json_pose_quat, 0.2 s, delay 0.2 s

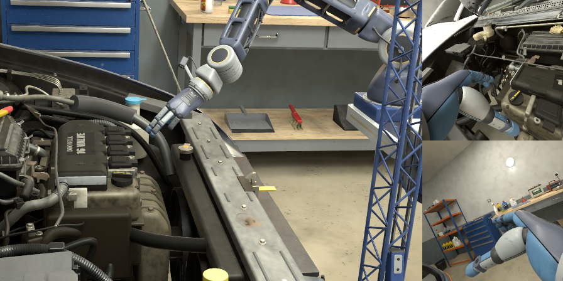R 621 -70 1018, 29 95 -9, 92 -26 29, 81, tips 13 -10 103, 18 89 104, 3 90 105, -11 90 102. L 105 776 914, 29 49 -82, 85 -53 -1, 81, tips 13 10 103, 20 -89 104, 5 -90 105, -8 -34 55. Camera -1514 972 1439, 93 -19 -32, -18 -98 5
{"right": {"position": [0.621, -0.070, 1.018], "rotation": [0.317, -0.523, -0.521, -0.595], "gripper": 0.081, "thumb": [0.013, -0.010, 0.103], "index": [0.018, 0.089, 0.104], "middle": [0.003, 0.090, 0.105], "ring": [-0.011, 0.090, 0.102]}, "left": {"position": [0.105, 0.776, 0.914], "rotation": [0.148, -0.834, -0.464, -0.259], "gripper": 0.081, "thumb": [0.013, 0.010, 0.103], "index": [0.020, -0.089, 0.104], "middle": [0.005, -0.090, 0.105], "ring": [-0.008, -0.034, 0.055]}}

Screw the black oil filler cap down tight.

{"done": true}
